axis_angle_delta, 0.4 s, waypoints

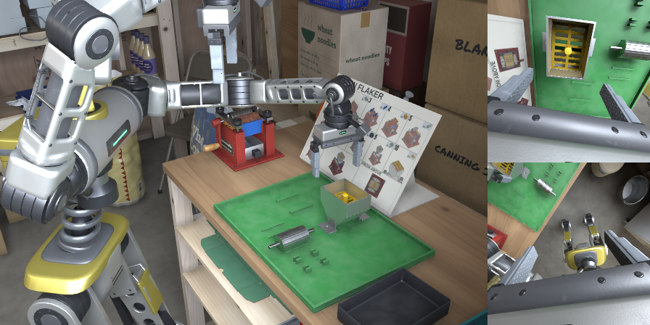R 340 38 506, 0 0 -100, 0 -100 0, 110. L 556 283 162, 1 0 -100, -84 -54 -1, 110. Base. Camera 564 -904 817, -18 86 -48, 98 18 -5

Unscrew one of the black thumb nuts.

right position: 0.0 0.0 0.0
left position: -8.7 7.7 1.9; rotation: 0.00 0.03 -1.00 23.8
base: 0.0 0.0 0.0
